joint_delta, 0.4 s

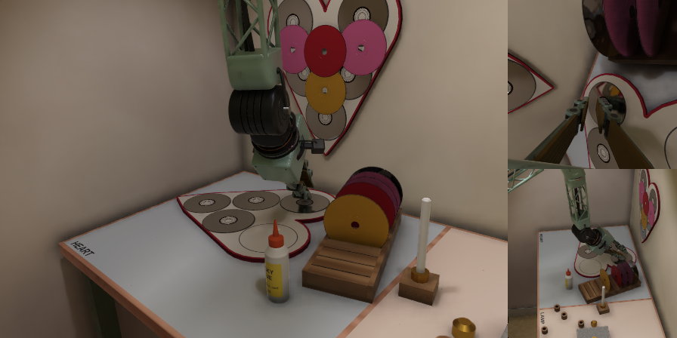R joints -12 57 117 -9 -40 92, 906 218 50, 67 24 -70, -66 -23 -72, 20. Torso joints 230. Camera 192 -330 411, 67 67 -32, 69 -72 -6

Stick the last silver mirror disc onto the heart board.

R474491524629453560500
